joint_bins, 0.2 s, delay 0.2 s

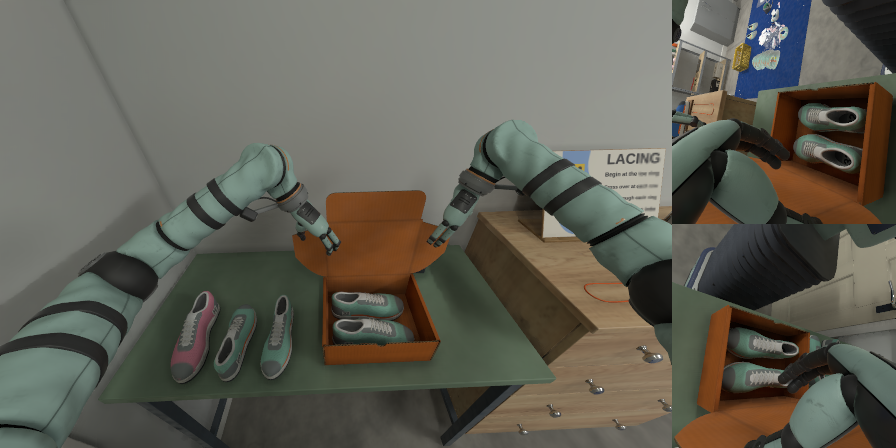R joints 84 46 -46 65 147 -126 -66, 580 -175 1083, 41 6 -91, -75 60 -29, 58, tips 13 4 105, 18 75 106, 3 75 105. L joints 72 46 -36 93 126 -107 -25, 523 113 1068, 34 7 -94, 32 93 18, 59, tips 12 -3 104, 18 -75 105, 4 -75 106. Torso joints 260. Base. Camera 142 12 1403, 80 12 -58, 13 -99 -1

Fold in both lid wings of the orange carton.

128 128 128 128 128 128 128 184 128 128 128 128 128 128 128 128 128 131 128 127 125 133 120 121 187 128 128 128 128 128 128 128 128 128 128 128 128 128
